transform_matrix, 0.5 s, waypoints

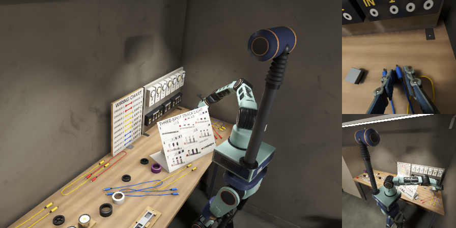R 640 -369 24, 56 29 -77, 46 -89 0, 25. Base. Camera -419 1186 1036, 55 -69 -48, -74 -67 10
matrix: 0.687 0.459 0.564 0.640 0.353 -0.888 0.293 -0.369 0.635 -0.002 -0.772 0.024; gripper: 0.025
base: 0.000 0.000 0.000

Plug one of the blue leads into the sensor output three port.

matrix: 0.692 0.459 0.557 0.640 0.352 -0.888 0.295 -0.369 0.630 -0.008 -0.776 0.017; gripper: 0.015
